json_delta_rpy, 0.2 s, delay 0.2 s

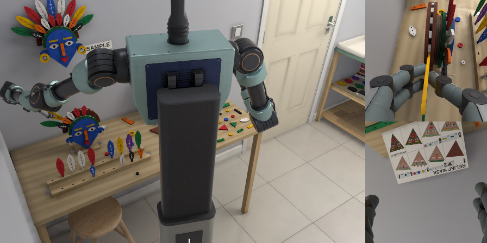R 526 -237 1225, 77 19 -60, -15 98 12, 126, tips 0 -75 146, 12 74 147, -12 74 147. L 524 525 1030, 28 -56 -78, -92 -39 -6, 0, tips 0 9 145, 12 -6 146, -12 -7 146. Base. Camera -938 203 1979, 79 -18 -58, -21 -98 1

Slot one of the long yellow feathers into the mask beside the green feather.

{"right": {"position": {"x": -0.3, "y": 0.1, "z": 0.2}}, "left": {"position": {"x": -0.1, "y": -0.9, "z": -0.2}}}
